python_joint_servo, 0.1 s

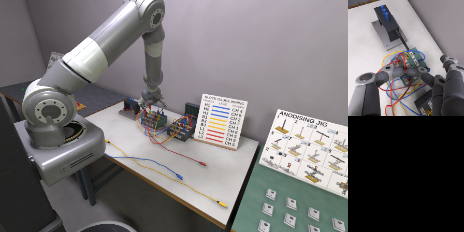R joints 21 47 37 111 -8 9 31, 652 202 157, 33 44 -84, 88 -47 10, 5, tips 0 -17 159, 30 95 176, 0 11 161, -30 95 176. Torso joints 850. Camera -100 -551 667, 70 52 -49, 61 -79 4
arm.servo_j([0.372, 0.815, 0.654, 1.929, -0.141, 0.150, 0.548])
arm.gripper.move(0.005)
arm.move_thumb(0.000, -0.017, 0.159)
arm.move_index(0.030, 0.095, 0.176)
arm.move_middle(0.000, 0.011, 0.161)
arm.move_ring(-0.030, 0.095, 0.176)
torso.move(0.850)

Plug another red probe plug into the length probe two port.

arm.servo_j([0.506, 0.921, 0.772, 1.925, -0.183, 0.132, 0.450])
arm.gripper.move(0.000)
arm.move_thumb(0.000, -0.003, 0.149)
arm.move_middle(0.000, -0.010, 0.147)
arm.move_ring(-0.030, 0.095, 0.177)
